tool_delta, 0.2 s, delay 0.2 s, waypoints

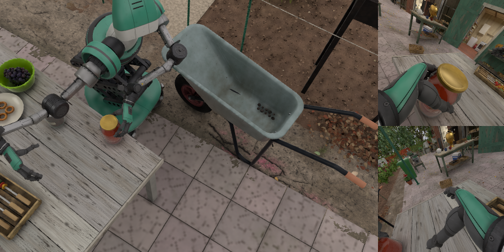R -563 1395 541, 78 58 22, 27 0 -96, 96, tips 15 -25 115, 21 119 116, 4 119 117, -13 120 114, -28 115 94. L -303 1525 777, -76 47 -44, -50 1 87, 94, tips 15 10 123, 21 -100 125, 4 -99 125, -13 -97 121, -28 -96 107. Camera 2331, 4 89 46, 100 -5 0

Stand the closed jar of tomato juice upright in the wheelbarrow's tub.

R499500499500500500500t500500500i500500500m500499501r500500500l500501499 L500501500500500500485t502444499i499532499m500519499r500507501l500504502
